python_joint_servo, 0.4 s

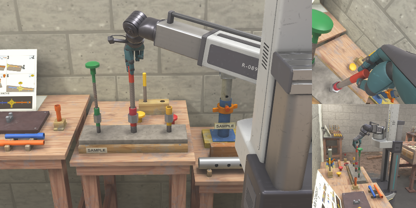R joints -57 98 145 -27 -74 49, 495 551 1085, 0 -1 -100, 99 16 -1, 12, tips 13 32 122, 24 59 122, 7 60 123, -8 29 69, -16 30 60. Torso joints 695. Base. Camera -830 449 1566, 90 1 -43, 0 -100 -2
arm.servo_j([-0.990, 1.718, 0.145, -0.477, -1.286, 0.859])
arm.gripper.move(0.012)
arm.move_thumb(0.013, 0.032, 0.122)
arm.move_index(0.024, 0.059, 0.122)
arm.move_middle(0.007, 0.060, 0.123)
arm.move_ring(-0.008, 0.029, 0.069)
arm.move_little(-0.016, 0.030, 0.060)
torso.move(0.695)
base.move(0.000, 0.000, 0.000)

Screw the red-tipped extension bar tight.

arm.servo_j([-1.045, 1.706, 0.204, -0.648, -1.650, 1.436])
arm.gripper.move(0.000)
arm.move_thumb(0.022, 0.061, 0.109)
arm.move_index(0.021, 0.047, 0.118)
arm.move_middle(0.005, 0.043, 0.114)
arm.move_ring(-0.008, 0.028, 0.065)
arm.move_little(-0.016, 0.031, 0.058)
